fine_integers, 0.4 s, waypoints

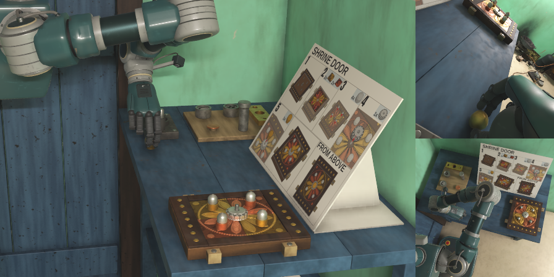R 335 -54 25, 1 1 -100, -1 -100 -1, 27, tips 15 21 124, 24 65 125, 6 60 126, -10 40 66, -21 39 60. Base. Camera 45 -1595 653, 25 89 -37, 97 -26 3
33514,-5386,2472,-31348,200,-87,2676,1513,2078,12434,2365,6476,12534,616,6031,12551,-971,3996,6624,-2141,3923,5956,0,0,0

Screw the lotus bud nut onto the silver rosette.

33603,-5350,2927,-31352,202,-88,838,1537,3479,12205,2233,5619,12428,626,5446,12310,-966,3992,6097,-1990,3929,5443,13,-76,-1
